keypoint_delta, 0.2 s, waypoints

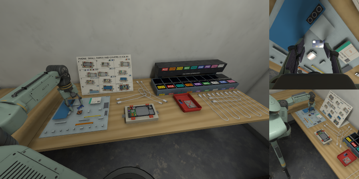R -395 474 438, 0 100 0, 64 1 77, 56. Base. Camera 518, 0 62 79, 100 0 0

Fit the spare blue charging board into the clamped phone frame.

R500501500526500531474500469
